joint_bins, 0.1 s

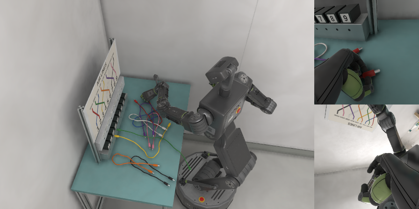R joints -49 21 19 131 -14 75 -102, 201 -235 317, 16 10 98, 31 94 -15, 17, tips 17 24 107, 17 69 108, 6 44 74, -10 40 66, -21 39 59. L joints 63 -5 -87 45 20 -78 138, 642 9 1, 41 -18 -90, -43 -90 -1, 3, tips 18 -31 106, 19 -54 108, 6 -43 72, -10 -40 64, -21 -39 57. Torso joints 453. Base. Camera -436 1106 1746, 42 -48 -77, -76 -64 -2

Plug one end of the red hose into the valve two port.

128 128 128 128 128 128 128 47 128 128 128 128 128 128 128 128 128 128 128 128 128 128 128 130 130 130 134 129 123 127 0 128 131 130 128 126 131 128 128 127 128 128 127 128 127 126 128 128 128 128
